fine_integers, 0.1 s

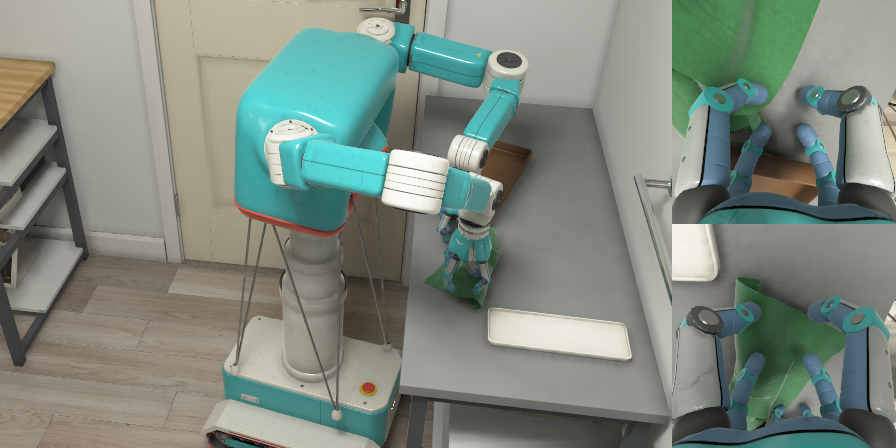R 393 -189 43, -2 0 -100, -83 55 2, 55, tips 0 -34 124, 35 0 123, 0 35 123, -34 0 123. L 342 -12 17, -1 2 -100, -55 -83 -1, 39, tips 0 26 123, 27 0 123, 0 -26 123, -26 0 123. Base. Camera 514 -1454 1114, -24 76 -60, 95 32 2
39322,-18949,4266,14758,-27565,-153,5523,0,-3405,12358,3459,0,12323,0,3458,12310,-3449,0,12328,34249,-1186,1719,-29909,9048,218,3891,0,2629,12301,2699,0,12311,0,-2602,12313,-2597,0,12315,0,0,0

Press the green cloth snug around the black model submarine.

39322,-18972,4263,14762,-27565,-154,5576,0,-3430,12363,3500,0,12329,0,3499,12317,-3492,0,12335,34318,-1237,1803,-29875,9037,372,3941,0,2644,12302,2711,0,12256,0,-2646,12293,-2643,0,12295,1,-3,5
